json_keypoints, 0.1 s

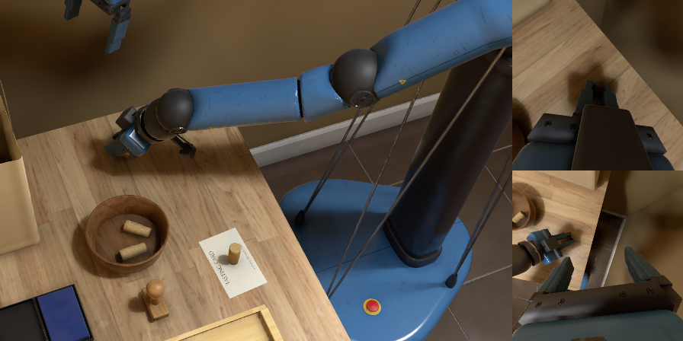R 676 -217 234, 24 3 -97, 44 -89 8, 94. L 674 -108 22, 37 -44 -82, -77 -64 0, 20. Camera 955 859 1359, -31 -50 -81, -91 41 10
{"right": {"points": [647.0, -220.2, 350.6, 650.7, -165.7, 229.5, 700.8, -267.7, 238.8]}, "left": {"points": [630.0, -55.3, 119.9, 658.9, -121.2, 21.9, 689.9, -95.3, 21.8]}}

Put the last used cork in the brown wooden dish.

{"right": {"points": [647.1, -220.1, 350.6, 650.8, -165.7, 229.5, 700.9, -267.6, 238.9]}, "left": {"points": [630.1, -55.7, 119.5, 666.9, -115.0, 21.4, 682.2, -102.1, 21.4]}}
